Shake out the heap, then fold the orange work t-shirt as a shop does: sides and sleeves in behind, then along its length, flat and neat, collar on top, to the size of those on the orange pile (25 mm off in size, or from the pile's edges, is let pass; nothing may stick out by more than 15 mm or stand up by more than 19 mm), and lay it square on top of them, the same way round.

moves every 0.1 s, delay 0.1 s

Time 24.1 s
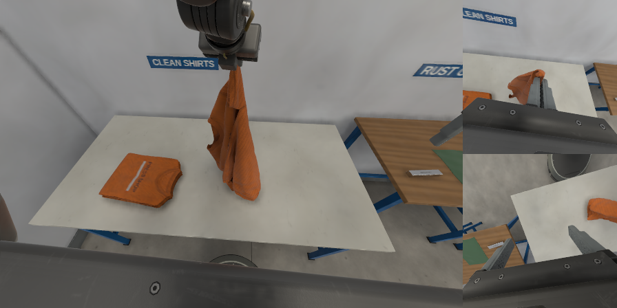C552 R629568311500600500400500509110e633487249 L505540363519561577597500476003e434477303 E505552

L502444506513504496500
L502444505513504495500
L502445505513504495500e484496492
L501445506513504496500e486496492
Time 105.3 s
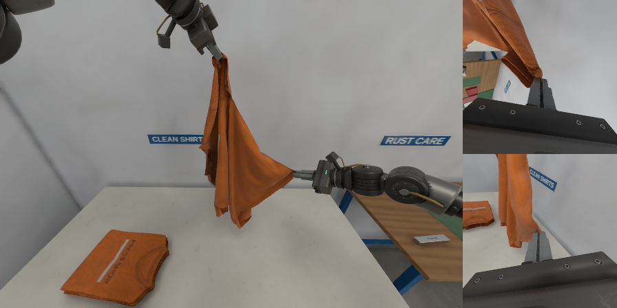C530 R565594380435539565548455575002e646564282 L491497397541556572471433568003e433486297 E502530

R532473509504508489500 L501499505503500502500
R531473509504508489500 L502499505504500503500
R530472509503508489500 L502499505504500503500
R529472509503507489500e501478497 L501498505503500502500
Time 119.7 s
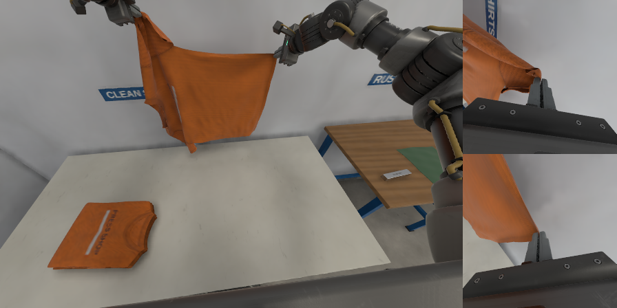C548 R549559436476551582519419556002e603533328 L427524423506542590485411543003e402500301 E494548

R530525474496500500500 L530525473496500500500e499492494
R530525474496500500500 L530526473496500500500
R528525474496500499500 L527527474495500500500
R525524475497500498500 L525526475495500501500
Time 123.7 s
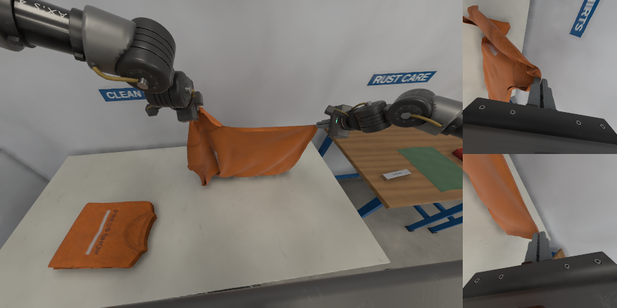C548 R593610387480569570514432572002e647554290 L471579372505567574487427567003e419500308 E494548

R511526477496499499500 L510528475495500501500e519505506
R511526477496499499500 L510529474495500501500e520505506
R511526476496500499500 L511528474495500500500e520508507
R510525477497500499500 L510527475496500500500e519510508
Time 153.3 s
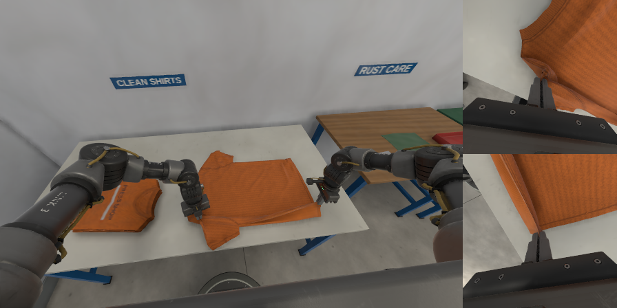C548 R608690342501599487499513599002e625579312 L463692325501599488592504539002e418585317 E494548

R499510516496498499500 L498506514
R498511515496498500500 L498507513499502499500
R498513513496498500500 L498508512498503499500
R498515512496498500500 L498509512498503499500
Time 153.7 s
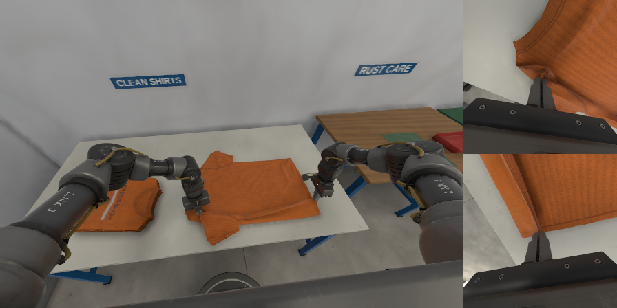C548 R607694349502598481497519598002e612584319 L462695331501599485593504536002e421587317 E494548

R499515511497497500500 L499510510499503500500
R500513509497497499500 L499509508499502500500
R500511505 L500507505
R499507504499499500500 L499505504500501500500
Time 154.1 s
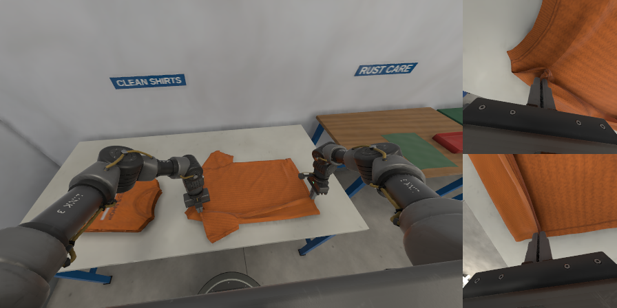C548 R606700353503597476493524597002e598592323 L462698335501599483595504532002e426589317 E494548

R499504502 L499503502500501500500
hold
hold
hold
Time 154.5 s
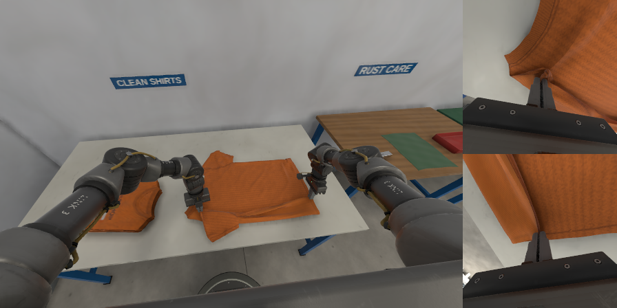C548 R606702354502597476493524597002e596594323 L462700336501598483595504531002e427590317 E494548

hold
hold
L500500500500500500510
L500500500500500500505
L500500500500500500510
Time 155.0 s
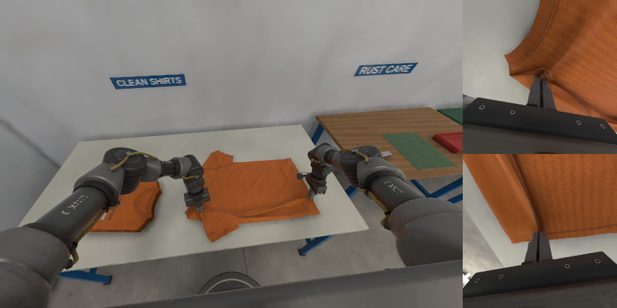C548 R606702354502597476493524597002e596594323 L462700336501598483595504532011e427590317 E494548

hold
hold
hold
L500500500500500500513
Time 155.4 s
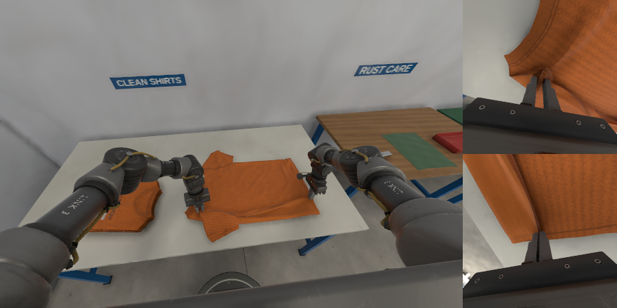C548 R606702354502597476493524597002e596594323 L461700336501598483595504532014e427590317 E494548

hold
hold
hold
L500499499500500500507
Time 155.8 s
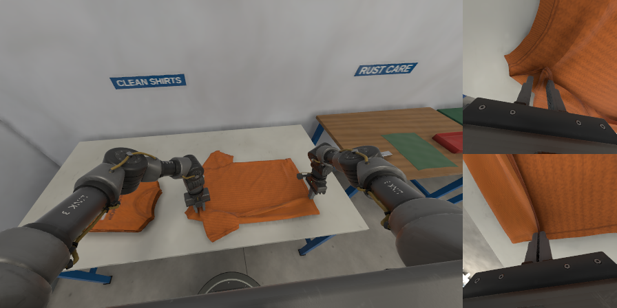C548 R606702354502597476493524597002e596594323 L461700336501598483595504532027e427590317 E494548

L499498499
L499496500
L499490500
L499485500
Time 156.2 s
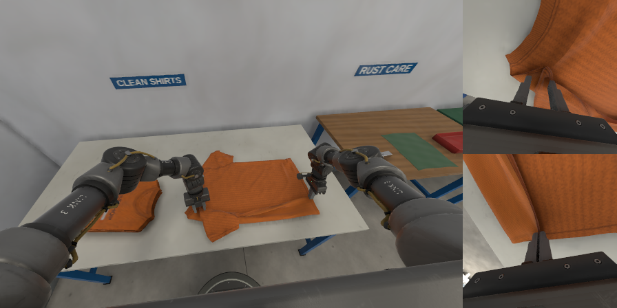C548 R606702354502597476493524597002e596594323 L461698336501598483595504531034e426588317 E494548

L498483500
L499486499500499500503
L500490499500492501500
L502494497501485502500
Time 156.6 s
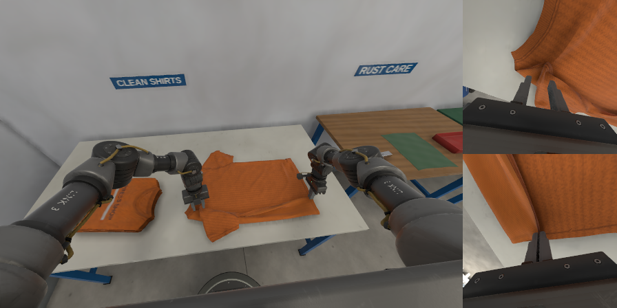C548 R606702354502597476493524597002e596594323 L461692336501599483593505535037e422584319 E494548

L505496494502481502500
L506497491502481502500
L508497488501481503500
L510497487501480503500
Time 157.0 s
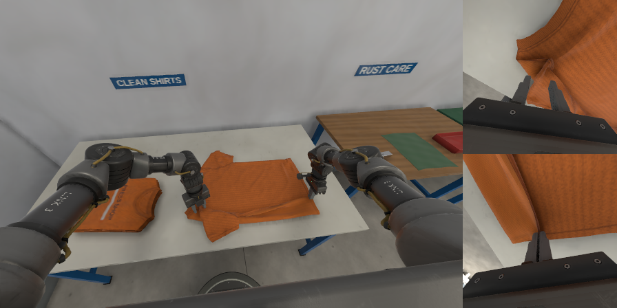C548 R606702354502597476493524597002e596594323 L463690332502599486580507559037e419586317 E494548

L512498485502480503500e498504498
L511498484502481502500
L512498484502481502500
L512499484502481503500
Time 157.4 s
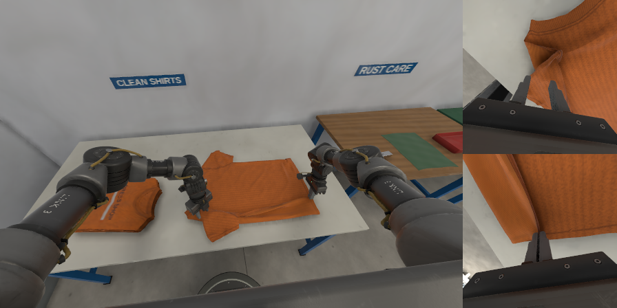C548 R606701354502597476493524597002e596594323 L468689326502599489560507579037e418588316 E494548

L511499484502481503500
L511499485502481502500
L510500486501481502500
L509500488501482502500
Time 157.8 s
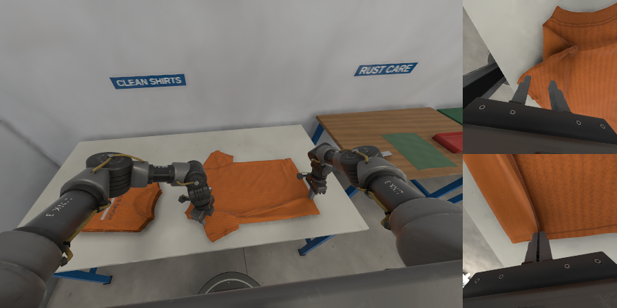C548 R606701354502597476493524597002e596594323 L472689320501600492536507593037e419592315 E494548

L508501488501483502500
L508502489502484501500
L508504488501485501500
L508506488501485500500
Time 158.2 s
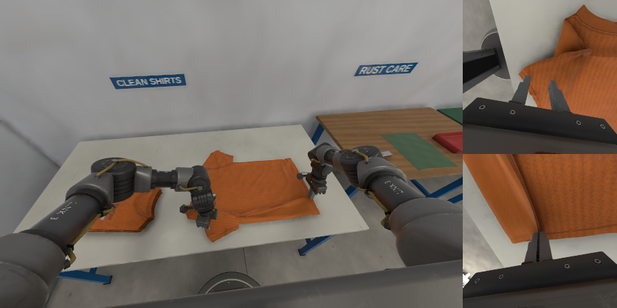C548 R606701354502597476493524597002e596594323 L476690315501600495513505599037e421596313 E494548

L508507489501484500500
L507508489502484501500
L507508490502485501500
L507510489501485501500e507510495
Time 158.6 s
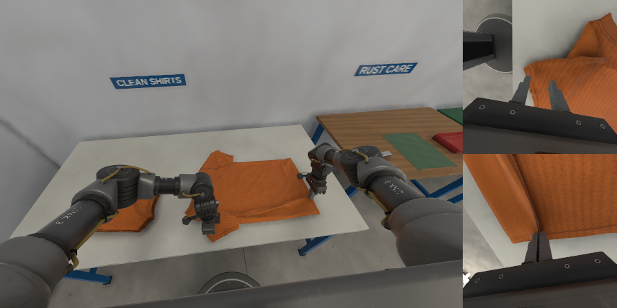C548 R606701354502597476493524597002e596594323 L479693311501600497491503600037e422601311 E494548

L507511490501484501500
L507511490502485501500
L506510491502486500500
L505509492501488500500
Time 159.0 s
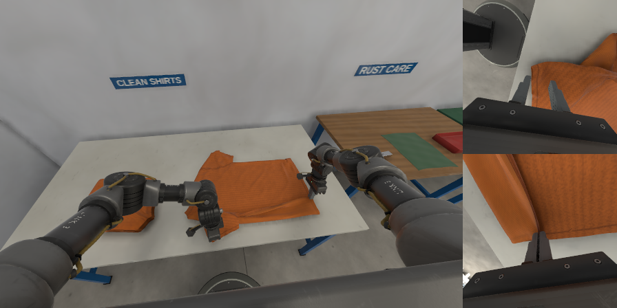C548 R606701354502597476493524597002e596594323 L482698307500600499470501595037e425606308 E494548

L503508494501491500500
L503506495500494500500
hold
L501500500500499500500
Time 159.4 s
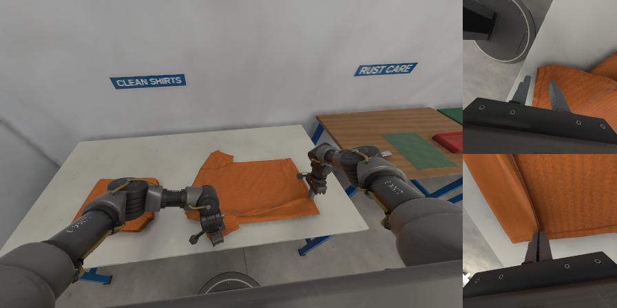C548 R606701354502597476493524597002e596594323 L483700305500600499461501592037e426608306 E494548

L500500500
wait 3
L500501500
L501503500
L502505501
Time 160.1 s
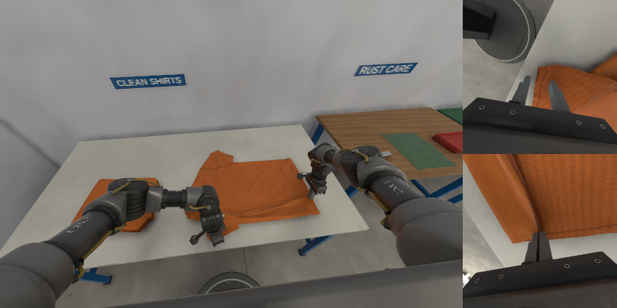C548 R606701354502597476493524597002e596594323 L483701305500600500461500592037e426609306 E494548

L502505501
L502505500501499500500
L501506500
L500506500
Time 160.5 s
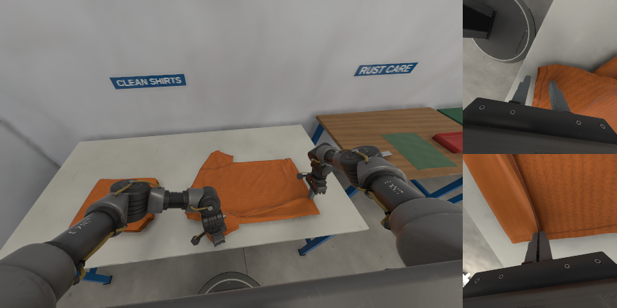C548 R606701354502597476493524597002e596594323 L484703305500600500460500592037e427610305 E494548

L500506500
L500506500
L500506500
L500505500
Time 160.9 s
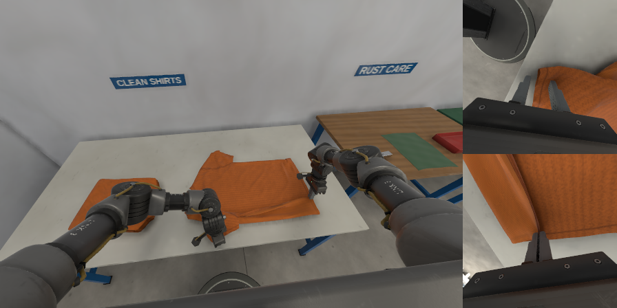C548 R606701354502597476493524597002e596594323 L484706305500600500460500592037e428611304 E494548

L500505500
L500506500
L500500500
hold
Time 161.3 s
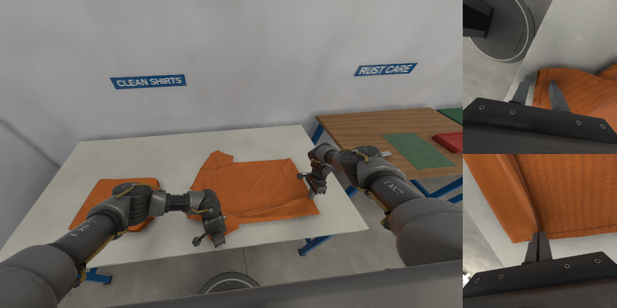C548 R606701354502597476493524597002e596594324 L484706306500600501460499592037e428611305 E494548

hold
hold
hold
L499500499
